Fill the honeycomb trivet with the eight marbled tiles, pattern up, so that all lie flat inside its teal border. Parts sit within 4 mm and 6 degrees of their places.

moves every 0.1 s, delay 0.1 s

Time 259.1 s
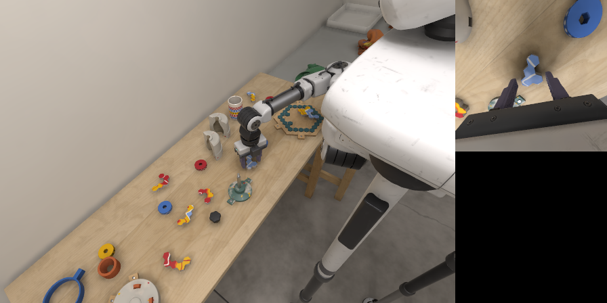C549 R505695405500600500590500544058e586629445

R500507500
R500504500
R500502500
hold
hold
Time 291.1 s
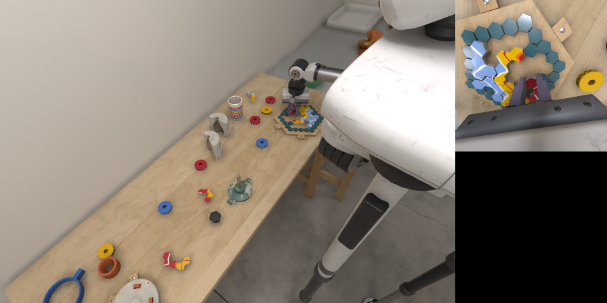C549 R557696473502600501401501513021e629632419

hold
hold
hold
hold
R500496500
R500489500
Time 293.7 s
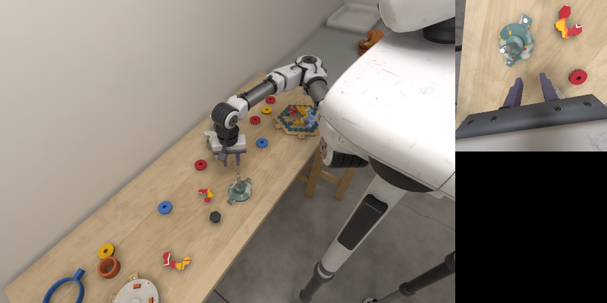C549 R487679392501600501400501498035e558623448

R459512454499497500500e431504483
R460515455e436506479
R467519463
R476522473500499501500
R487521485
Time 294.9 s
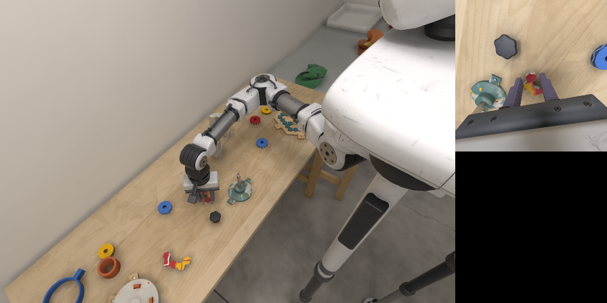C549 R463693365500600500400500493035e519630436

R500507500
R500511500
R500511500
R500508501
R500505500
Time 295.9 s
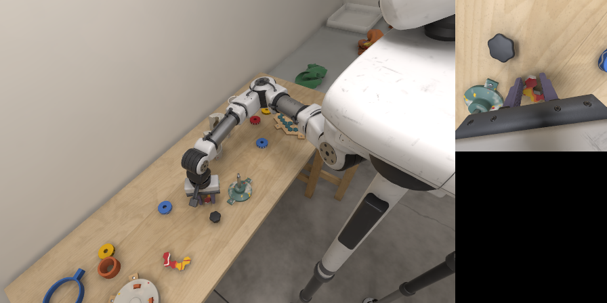C549 R463698365500600500400500493035e519633436

hold
hold
hold
hold
R500497501
R501491501
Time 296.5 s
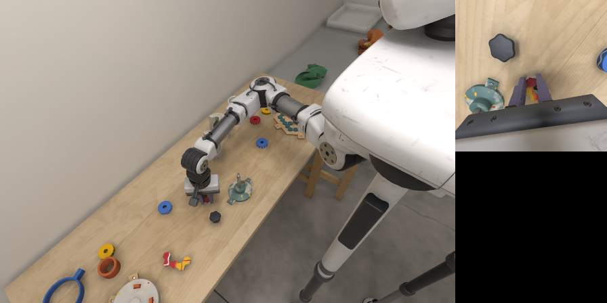C549 R463697365500600500400500493021e519633436

R504480505
R510469511500501500500
R519465522500504500500
R529467533500507500500e544481520
R536471541500511500500e556483520
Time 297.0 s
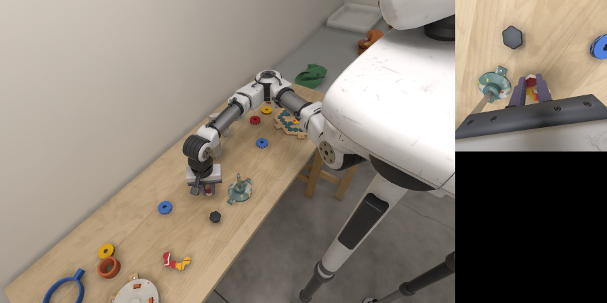C549 R467686370500600500400500495021e526628440

R539476544500515499500e563486518
R540482545500518499500
R541486547500519499500
R541488548501519500500e571496501
R541491547501519500500e571497495
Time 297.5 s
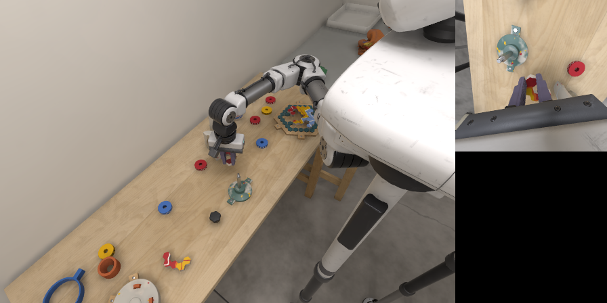C549 R485674390500600500402500519021e559622448

R541493547500519499500e570497490
R542495547500519499500e567501485
R541495548500519500500e563501479
R541498547500519500500e558502476
R542499547500519499500e550502475
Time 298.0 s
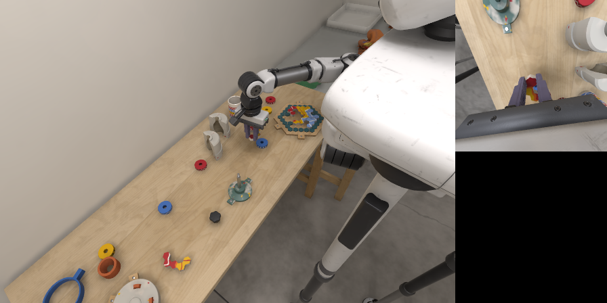C549 R509670418499600500416500555021e596622442

R542501547501519499500e544503474
R541503547501519500500e539504474
R541505547500519500500e533503475
R541508547500518500500e528504477
R540511547501517500500e522504480
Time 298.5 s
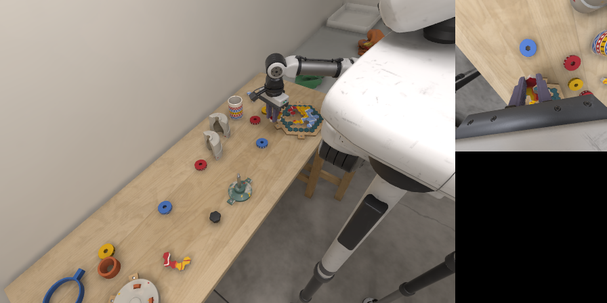C549 R530671444500600499440500580021e620624429

R539517546501515500500e517508483
R537522544500512499500e512510487
R531528536500508499500e508512491
R520531524501504500500
R510527513501502500500
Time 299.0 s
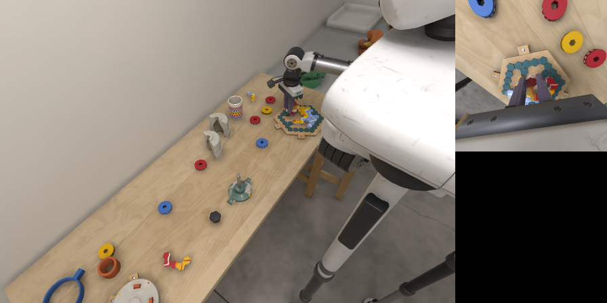C549 R550681467500600499461501592021e628628421

R503519505
R500510501
hold
hold
hold
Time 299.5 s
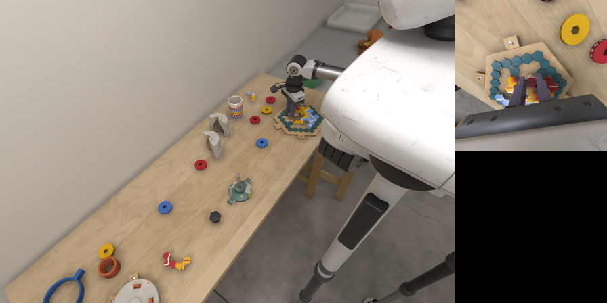C549 R553690470500600500463500593021e629633419

hold
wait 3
R500502500
hold
hold
R500500500
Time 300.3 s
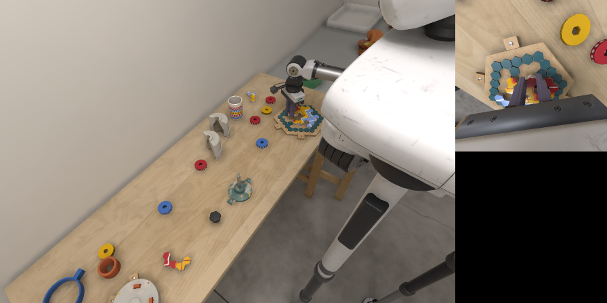C549 R553690470500600500463500593021e629633419

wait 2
R500501500
R500503500499499499500
R500504500
R500505500
R500506500
R500506500
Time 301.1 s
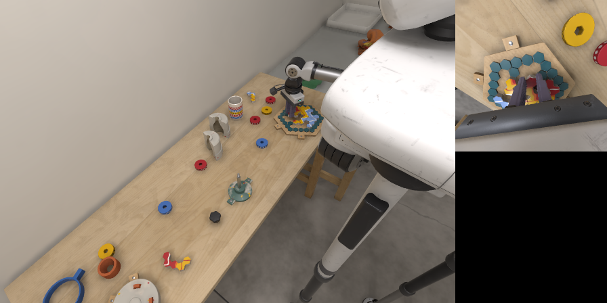C549 R553692470501600499462501593021e628634420

R500505500
R500505500
R500505500
hold
hold
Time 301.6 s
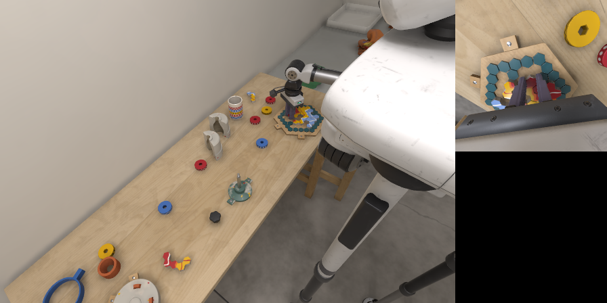C549 R553695470501600499462501593021e628635420

R500501500500500500514
hold
hold
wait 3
R500499500
R500494500
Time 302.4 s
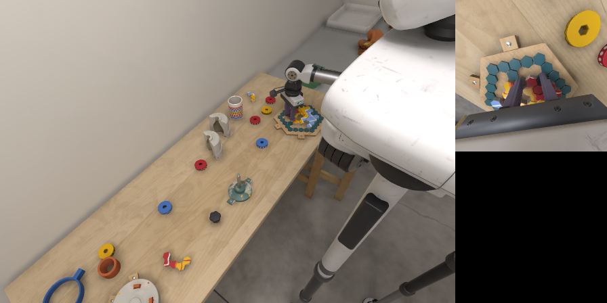C549 R553695470501600499462501593035e628636420

R500488500
R494480506500496500500e493486509
R486474514500490500500
R478477522500479500500
R473485527501467500500
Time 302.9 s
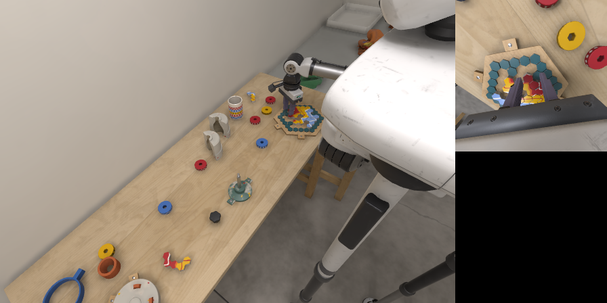C549 R550687473501600499456501590035e625631423

R471492529501460500500e470491525
R471495528501458501500e469492523
R472498527500458501500e469494521
R472500527501458501500e468497519
R472503528501458501500e467498518
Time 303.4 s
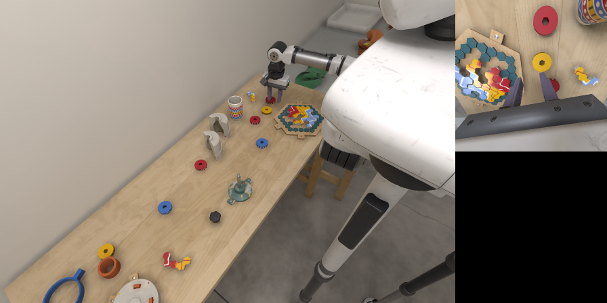C549 R535683487501600500409501542035e610626435

R472504528501458501500e465499517
R471507528501458501500e463500516
R471510528501460501500
R475516525501471500500
R481520519501483500500
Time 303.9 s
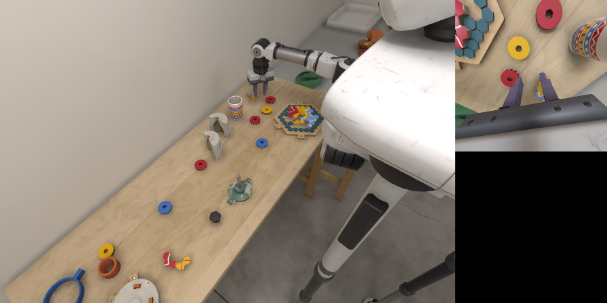C549 R520685502500600500405500468035e590626444

R489519511
R496513504500498501500
R500506501
hold
hold
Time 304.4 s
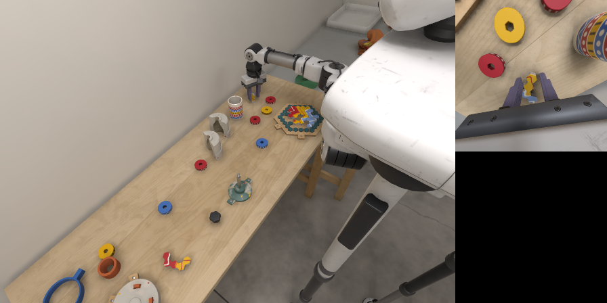C549 R514693507500600500412500453035e582630446

hold
hold
R499504501
R498508501
R498510501
R500510501
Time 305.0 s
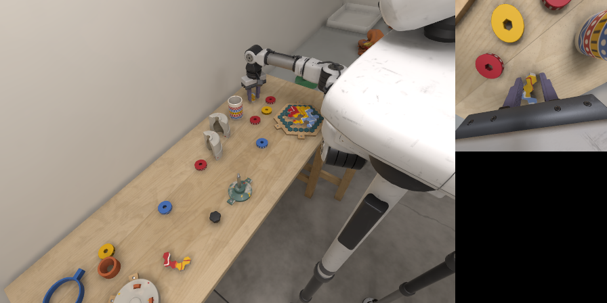C549 R514695507500600500412499453035e581631446

R500508501
R500505500
hold
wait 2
R500500500500500500477
hold
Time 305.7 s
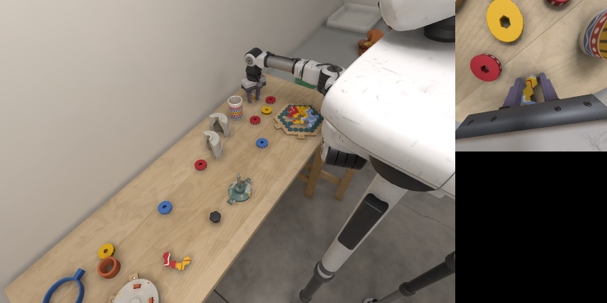C549 R514698508500600500411500453035e581633446

hold
hold
hold
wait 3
R500497500
R501491499e501491501
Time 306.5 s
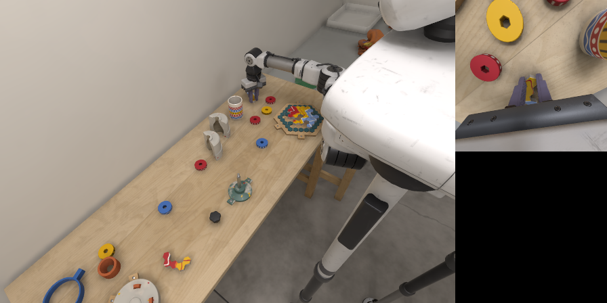C549 R514698508500600500412500453021e581633446

R505482493500503500500
R513474483500508499500
R521473472500518499500
R527476465500530500500
R530480461499539500500e546493482
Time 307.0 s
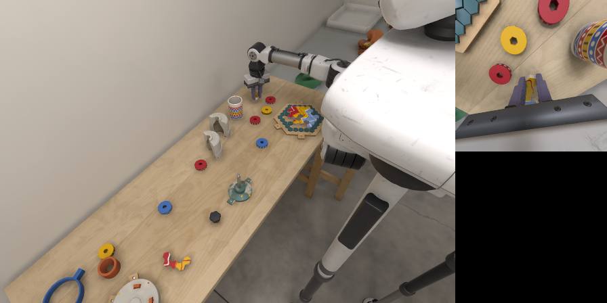C549 R519688501500600500406500465021e590628444

R530485460499542500500e543494480
R530488459499543499500e540496479
R530491459499543499500e539500476
R530494459499543500500e538500474
R531497459499543500500
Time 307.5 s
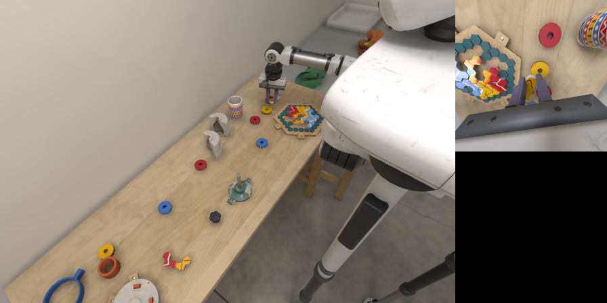C549 R535681480500600501407500538021e613626433

R531502458498543500500
R531506458498541500500
R527514463499533500500e528509468
R520522473500520500500
R512524484499509500500
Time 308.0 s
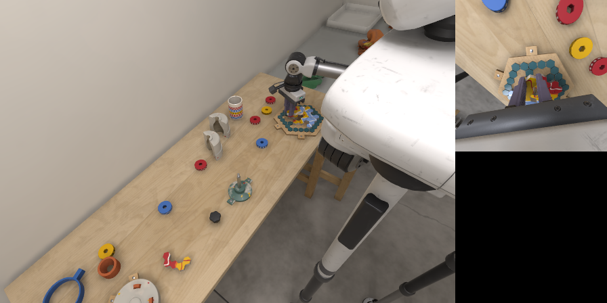C549 R550683459500600500455499590021e631629417

R505518493
R501510499
R500504500
hold
hold
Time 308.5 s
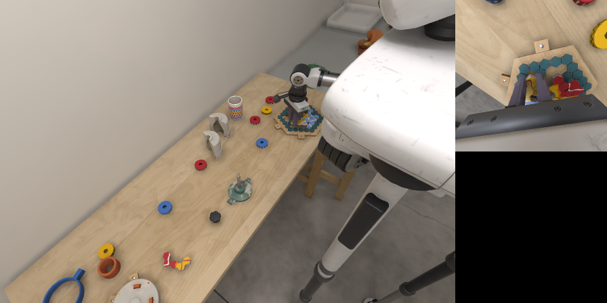C549 R554691455500600500463500593021e634634413

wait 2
R500501500
R499502500501501500500
R499504499
R500505499
R501506500
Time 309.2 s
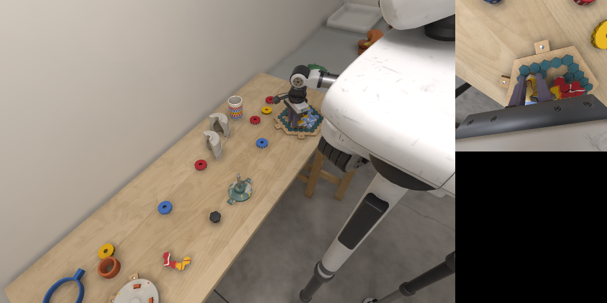C549 R553692455500600500463499593021e634634412

R500506501
R500506500
R500506500
R500505500
hold
